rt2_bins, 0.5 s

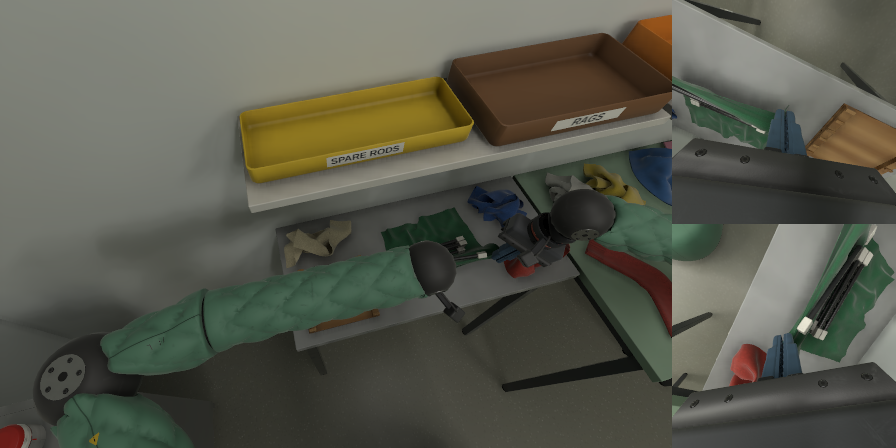R 652 -207 83, 14 22 -96, 68 69 26, 2. L 632 5 74, 21 -15 -97, -18 96 -19, 2. Base. Camera 417 211 748, 52 -9 -85, -21 -98 -3

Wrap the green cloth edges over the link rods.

0 138 128 131 144 139 91 246 135 128 132 106 139 184 255 128 128 128
